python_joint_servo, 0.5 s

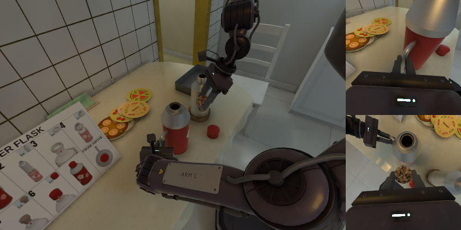R joints 90 41 -113 124 -56 -35 -35, 423 -91 281, 40 15 -91, 34 -94 0, 46. L joints 49 18 -83 37 -30 41 -154, 569 17 127, 13 -87 -47, -99 -15 0, 11. Torso joints 909. Base. Camera 415 413 689, 17 -70 -70, -98 -20 -4
right.servo_j([1.565, 0.715, -1.976, 2.166, -0.974, -0.603, -0.616])
right.gripper.move(0.046)
left.servo_j([0.859, 0.308, -1.457, 0.642, -0.527, 0.722, -2.694])
left.gripper.move(0.011)
torso.move(0.909)
base.move(0.000, 0.000, 0.000)

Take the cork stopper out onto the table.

right.servo_j([1.341, 0.655, -2.173, 1.970, -0.535, -0.744, -0.943])
right.gripper.move(0.036)
left.servo_j([0.859, 0.313, -1.456, 0.651, -0.527, 0.718, -2.697])
left.gripper.move(0.000)
